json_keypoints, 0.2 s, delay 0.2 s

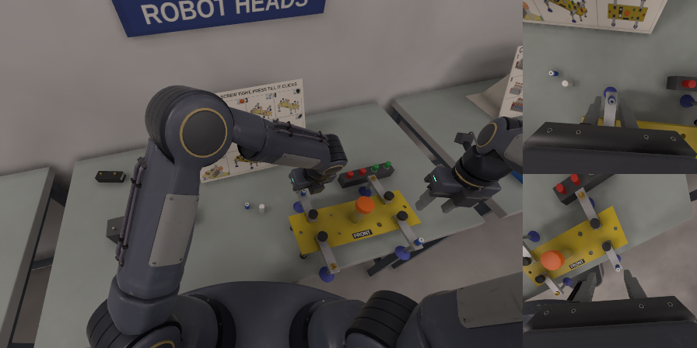R 333 -406 1087, 0 0 -100, -9 -100 0, 50. L 442 -117 988, 24 7 -97, 29 -96 0, 31. Base. Head 1 54. Camera 46 -1 1596, 59 2 -81, 3 -100 0
{"right": {"points": [332.7, -405.6, 1206.7, 336.0, -371.0, 1086.6, 330.0, -440.6, 1086.7]}, "left": {"points": [413.1, -126.3, 1104.4, 449.1, -141.7, 988.2, 434.3, -93.2, 988.2]}, "base": [0.0, 0.0, 0.000], "head": [0.026, 0.938]}

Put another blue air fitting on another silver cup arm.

{"right": {"points": [356.4, -301.4, 1203.4, 357.1, -268.2, 1083.3, 355.9, -335.1, 1083.5]}, "left": {"points": [400.9, -36.5, 1153.9, 430.2, -60.6, 1036.2, 416.4, -2.5, 1036.0]}, "base": [-0.1, 0.2, 0.000]}
